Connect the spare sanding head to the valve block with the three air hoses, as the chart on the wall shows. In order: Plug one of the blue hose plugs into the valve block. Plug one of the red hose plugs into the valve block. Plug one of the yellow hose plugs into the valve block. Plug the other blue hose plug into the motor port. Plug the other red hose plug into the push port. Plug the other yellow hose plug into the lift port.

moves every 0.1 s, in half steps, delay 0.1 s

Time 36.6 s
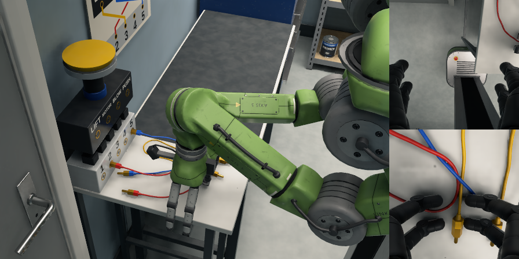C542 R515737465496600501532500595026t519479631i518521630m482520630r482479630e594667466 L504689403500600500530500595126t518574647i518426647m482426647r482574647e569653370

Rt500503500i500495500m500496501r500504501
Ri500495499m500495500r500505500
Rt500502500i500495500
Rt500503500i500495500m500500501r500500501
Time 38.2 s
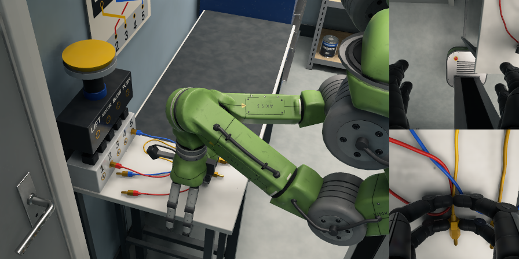C542 R515737465492600503532500595000t519492631i518506631m482512629r482487629e596667466 L504689403500600500530500595126t518574647i518426647m482426647r482574647e569653370

Rt500519484i500471474m500474482r500527481
Rt500520484m500473481
Rt500520483i500470473m500473480r500528480
R504500501
R507486498
R514468496501502503500
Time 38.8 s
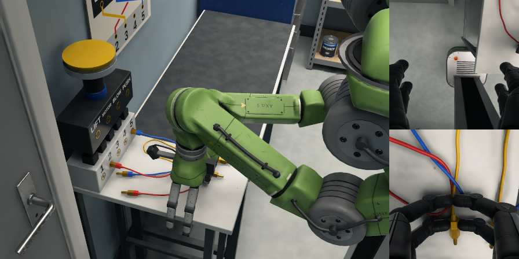C542 R515737465492600503532500595000t519493630i518505630m482512628r482487628e596667466 L504689403500600500530500595126t518574647i518426647m482426647r482574647e569653370

R528458492501510503500m500472479r500528479
R544460487500520500500
R544468489500520500500t500521483
R534480492500516500500
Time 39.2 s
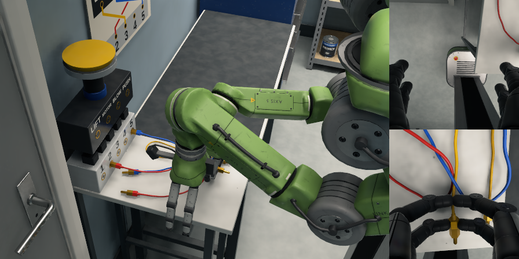C542 R520729464491600504539500592000t519493630i518505630m482512629r482487629e603665466 L504689403500600500530500595126t518574647i518426647m482426647r482574647e569653370

R518490496
Ri500469472r500529478
hold
hold
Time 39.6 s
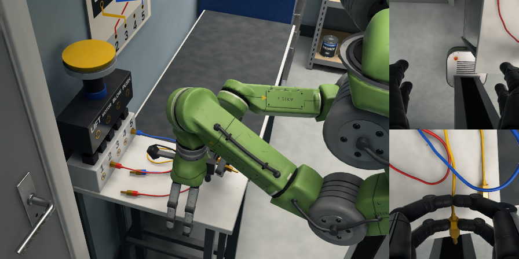C542 R524726463491600504546500589000t519493631i518505631m482511629r482487629e607664466 L504689403500600500530500595126t518574647i518426647m482426647r482574647e569653370

hold
hold
hold
R514496490499528497500
R525492481499558497500e511512506
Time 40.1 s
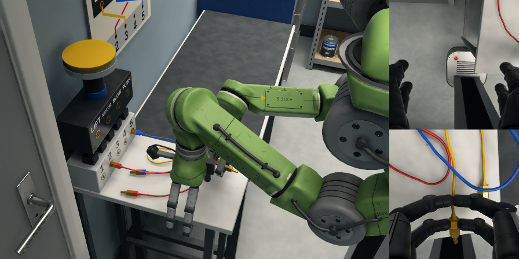C542 R524727463491600504545500589000t519493631i518505631m482512629r482487629e606664466 L504689403500600500530500595126t518574647i518426647m482426647r482574647e569653370

R531490477499578497500e510514508
R528490473497588497500t500521482e504512506
R518490472497592497500
R510492472499592497500
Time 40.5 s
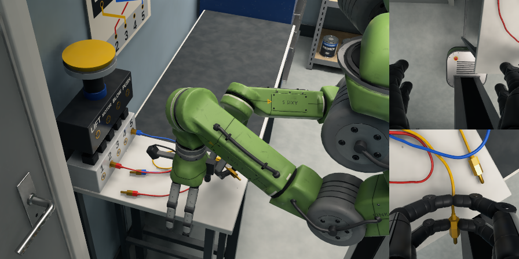C542 R530725458496600506584500555000t519493631i518505631m482512629r482487629e608666468 L504689403500600500530500595126t518574647i518426647m482426647r482574647e569653370

R499494472498592499500
R492494474498592499500
R484494478498592499500e466504493
R479494480498592499500
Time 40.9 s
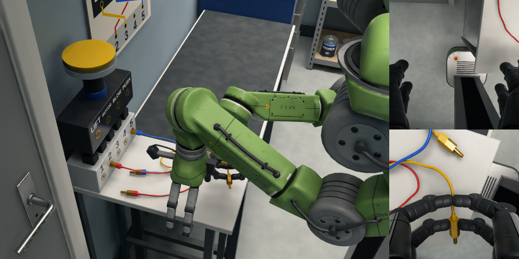C542 R530723453500600506600500490000t519493631i518504631m482512629r482487629e604669468 L504689403500600500530500595126t518574647i518426647m482426647r482574647e569653370

R471494486498592499500
R464494494500592500500
R455494502500592500500
R446494509500592500500
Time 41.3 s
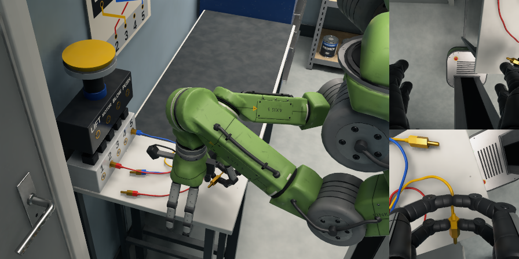C542 R524722449504600504571500430000t519493631i518504631m482512629r482487629e596670465 L504689403500600500530500595126t518574647i518426647m482426647r482574647e569653370

R433494518500590500500
R417496527499584502500
R406498536499570502500
R401502543502554501500
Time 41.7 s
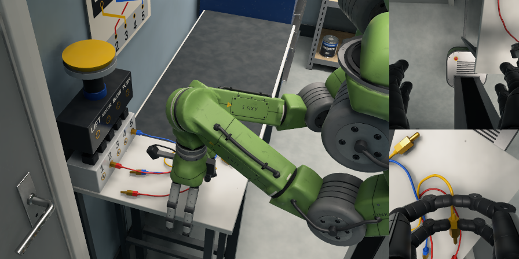C542 R510722453506600500514500401000t519493631i518504630m482512629r482487629e581672463 L504689403500600500530500595126t518574647i518426647m482426647r482574647e569653370

R400504547502542501500m500471478
R402506547501532503500
R408510543501526504500
R416514537501520504500
